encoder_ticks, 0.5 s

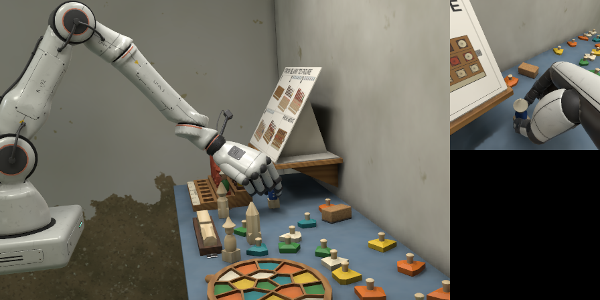R joints -20 25 115 -101 33 162, 719 138 60, 47 31 -83, 55 -84 0, 9, tips 21 45 176, 22 88 178, 9 63 89, -14 60 80, -31 59 73. Torso joints 461. Base. Camera 436 -1289 433, 11 98 -17, 99 -12 -8
1825,2331,3359,901,2425,3886,9,21,45,176,22,88,178,9,63,89,-14,60,80,-31,59,73,461,0,0,2048

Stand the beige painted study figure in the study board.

1819,2245,3404,1011,2486,3788,0,23,57,173,24,76,174,9,64,89,-15,62,79,-30,59,72,461,0,0,2048
